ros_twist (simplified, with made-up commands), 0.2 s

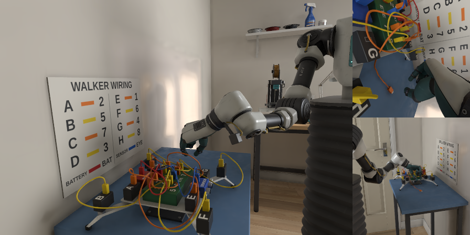R 584 -328 89, -25 -50 -83, 85 -53 6, 9, tips 15 30 124, 16 63 125, 6 44 74, -10 40 66, -21 39 60. Base. Camera 1028 182 324, -60 -79 -16, -79 61 -4

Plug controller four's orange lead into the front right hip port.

twist: {linear: {x: -0.039, y: -0.005, z: -0.064}, angular: {x: -0.40, y: 0.46, z: 0.21}}
gripper: {position: 0.009}
thumb: {thumb_x: 0.000, thumb_y: 0.000, thumb_z: 0.000}
index: {index_x: 0.000, index_y: 0.000, index_z: 0.000}
middle: {middle_x: 0.000, middle_y: 0.000, middle_z: 0.000}
ring: {ring_x: 0.000, ring_y: 0.000, ring_z: 0.000}
little: {little_x: 0.000, little_y: 0.000, little_z: 0.000}
cmd_vel: {linear: {x: 0.000, y: 0.000}, angular: {z: 0.00}}
